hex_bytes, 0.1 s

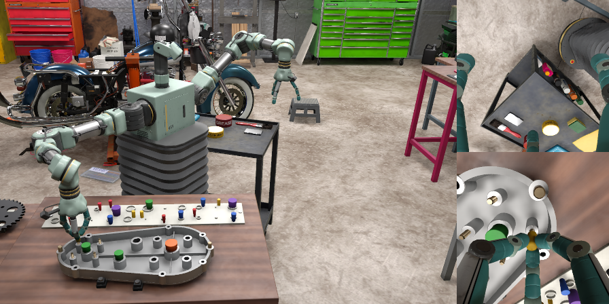R -490 827 1113, 0 100 0, -30 0 95, 9, tips 0 -14 146, 10 6 146, -10 6 146. L 275 609 1949, 0 100 0, -56 0 -83, 142, tips 0 82 147, 71 -41 147, -71 -41 147. Base. Camera 1909, 1 42 91, 100 -1 0

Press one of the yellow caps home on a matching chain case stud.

800800800800800800FFF800800800800800800800800800800800800800800800000800800800800800800800800800800800800
